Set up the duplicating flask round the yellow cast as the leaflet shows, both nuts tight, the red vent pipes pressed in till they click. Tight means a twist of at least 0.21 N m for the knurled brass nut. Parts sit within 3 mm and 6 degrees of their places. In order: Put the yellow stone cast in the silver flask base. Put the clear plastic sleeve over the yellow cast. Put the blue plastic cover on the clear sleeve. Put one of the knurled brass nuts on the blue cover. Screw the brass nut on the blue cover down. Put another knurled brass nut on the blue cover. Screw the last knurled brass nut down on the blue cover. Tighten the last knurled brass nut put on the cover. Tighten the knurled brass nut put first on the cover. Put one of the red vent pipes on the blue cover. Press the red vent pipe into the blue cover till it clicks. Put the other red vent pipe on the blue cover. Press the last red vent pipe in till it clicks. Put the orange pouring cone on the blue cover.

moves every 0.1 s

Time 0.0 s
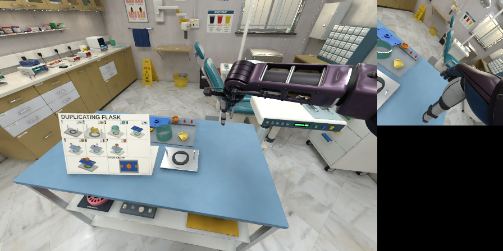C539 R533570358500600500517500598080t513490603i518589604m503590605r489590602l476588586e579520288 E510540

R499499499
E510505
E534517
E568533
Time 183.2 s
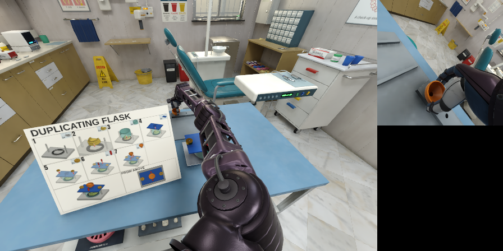C541 R480615424500600500456500590047t513504605i520564606m505564606r492534556l482533550e518569343 E443541

Rt500512499i500494499m500494498
Rl501500498
Rt501512499i499493499m500493498r500500498l501500498
Rr500500498
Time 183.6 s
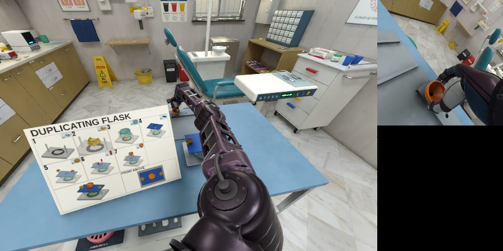C541 R480615424500600500456500590044t513506605i520563605m506563605r492534552l483533547e518569342 E443541

R500495498r500500498l500500498
R500489498r500500498l500500498
R500480498
R500471498r500500498l500500498
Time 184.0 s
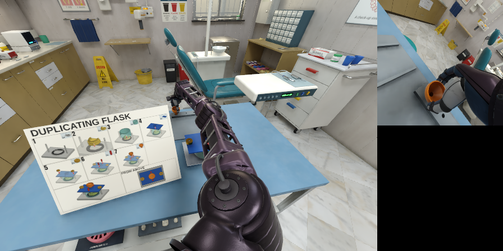C541 R480610424501600500456500590044t513506604i520563605m506563605r492534550l483533545e519568343 E443541

R500461498
R500453498e503478504
R504449492r500501498l500501499
R510452480499499500500
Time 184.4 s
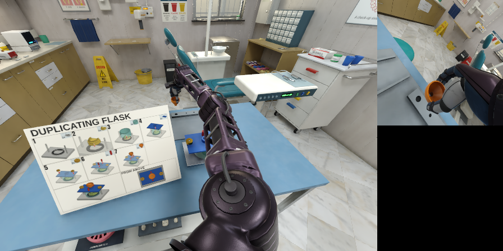C541 R481593423501600500456500590044t513506604i520563605m506563605r492534548l482533544e522561344 E443541

R518464467500498501500
R524479456500496501500
R528491448500495500500
R528496445499495500500r499501499l500501500
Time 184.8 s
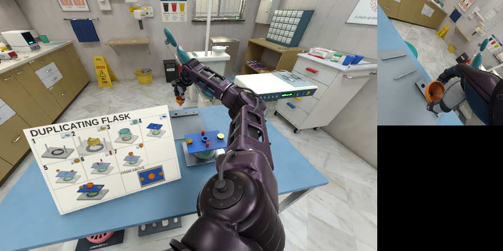C541 R490585406500600502452499588044t513506604i520563605m506563605r492535547l482534543e545555339 E443541

R528498444499495500500
R527499444498495500500e549449465
R528500444498495500500
R528501445498495501500
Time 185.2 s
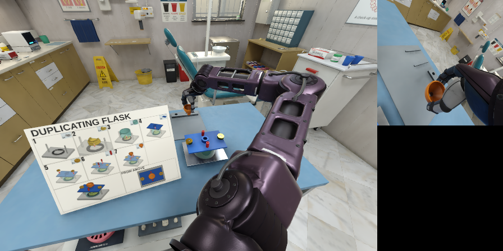C540 R501585385501600501446499584044t513506604i520563605m506563605r491535547l482535543e565536326 E443541

R528501446498495501500
R528500445499495500500
R527499446499495500500
R526500448499496500500
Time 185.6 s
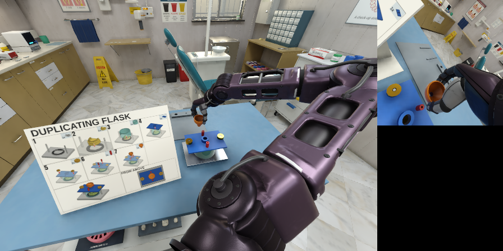C540 R512585364500600501441499581044t513506604i520563605m506563605r491535547l482535543e577524309 E443541

R521505457499497500500
R513512472499497500500
R505514486
R501509495
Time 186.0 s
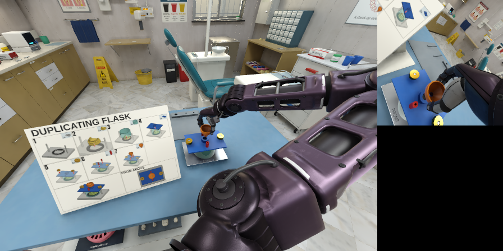C540 R518589354500600500439500579044t513506604i520563605m506563605r491535547l482535543e582521298 E443541

hold
hold
hold
hold
R498501501
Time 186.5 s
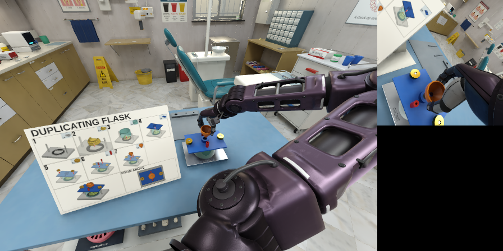C540 R518589354500600500439500579044t513506604i520563605m506563605r491535547l482535543e582521298 E443541

hold
hold
R498500500
hold
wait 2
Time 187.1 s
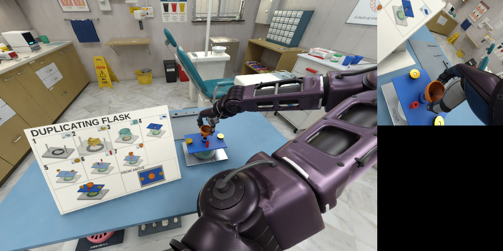C540 R517589355500600500439500579044t513506604i520563605m506563605r491535547l482535543e582521299 E443541

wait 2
R499501499
R499503499
R498504500
R498505500
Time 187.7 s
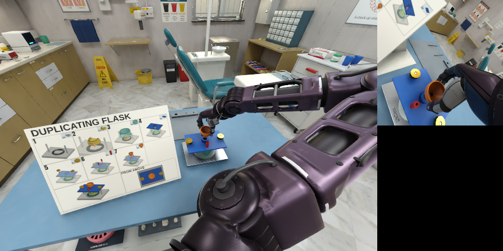C540 R517591355500600500439500579044t513506604i520563605m506563605r491535547l482535543e582521299 E443541

R498505500
R499505499
R499505499
R499505499
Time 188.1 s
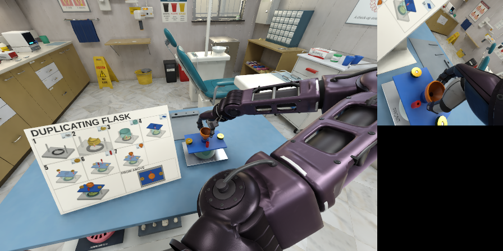C540 R517593354500600500439500579044t513506604i520563605m506563605r491535547l482535543e582522300 E443541

R498505500
R498505500
R499505500
R499505499
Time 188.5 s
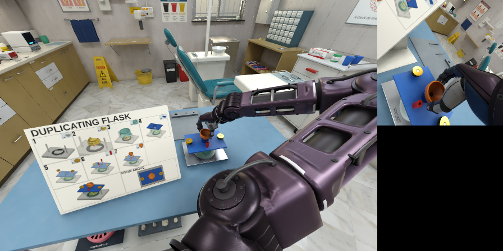C540 R517595355500600500439500579044t513506604i520563605m506563605r491535547l482535543e582523301 E443541

R499505499
R499505499
R499504500
hold
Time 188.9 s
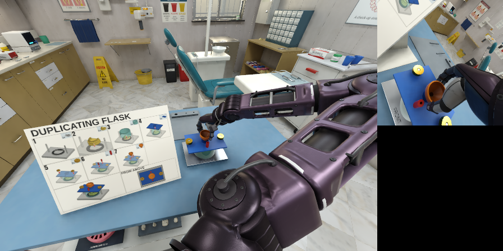C540 R517596355500600500439500579044t513506604i520563605m506563605r491535547l482535543e582525301 E443541

hold
Rt500509500i500496499m500496499
Rt500503500i500499500m500498500
Rt500499500i500501500m500501500
Rt500497500i500503500m500503500
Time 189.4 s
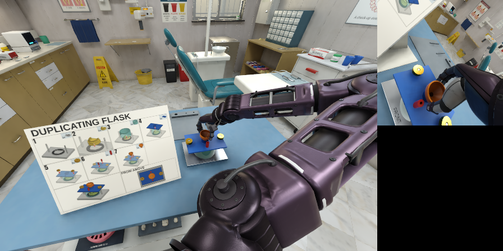C540 R517596355500600500439500579046t513505604i520564605m506564605r491535547l482535543e582525302 E443541

Rt500495500i500505500m500505500
Rt500486499i500519500m500521500r500500503l500500501
Rt500491500m500518500r500499503l500499505
Rt500497500m500512500r500499506l500499504
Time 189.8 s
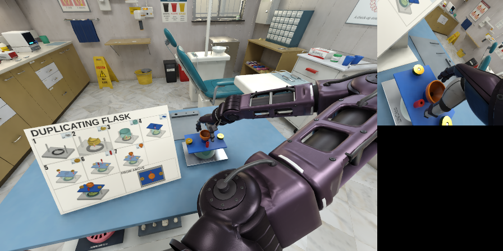C540 R517597355500600500439500579074t513493604i520580606m506581606r491535549l482534545e582525302 E443541

Rr500500504l500499502
Rr500500503l500500501
R499498499r500500502l501500501
R499493499
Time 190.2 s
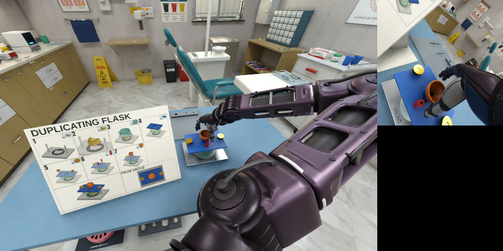C540 R517597355500600500439500579075t513496605i520583605m506583606r491535553l481533547e582525301 E443541

R499487499l501500501
R500476498r500500501l500500501e501490489
R504468497l500500501
R513467492l500500501
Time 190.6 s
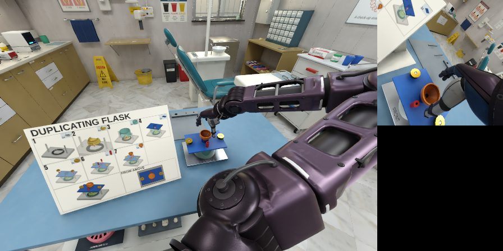C540 R518588354500600500439500579075t513496605i520583605m506583606r491534555l482533549e582520297 E443541

R522471486r500499501
R528476482e514501458
R530479482e519520460
R526484485e520534469
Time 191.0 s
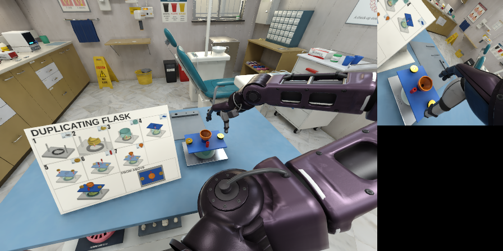C540 R529578348500600500439500579075t513496605i520583605m506583606r491534556l482533549e587520282 E443541

R519488489e517542482
R509494495e511531493
Re504515500
R498500500
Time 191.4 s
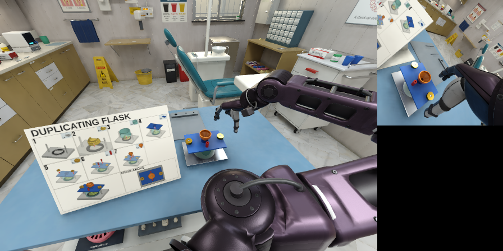C540 R534575345499600500439499579075t513496605i520583605m506583606r491534556l482533549e592532277 E443541

hold
hold
hold
hold
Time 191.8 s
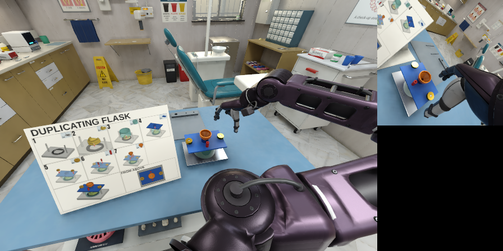C540 R534575345500600500439500579075t513496605i520583605m506583606r491534556l482533549e592531277 E443541

hold
hold
hold
hold
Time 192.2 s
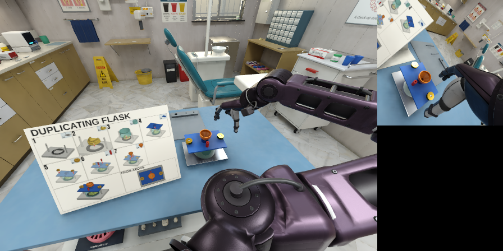C540 R534575345500600500439500579075t513496605i520583605m506583606r491534556l482533549e592531277 E443541

done
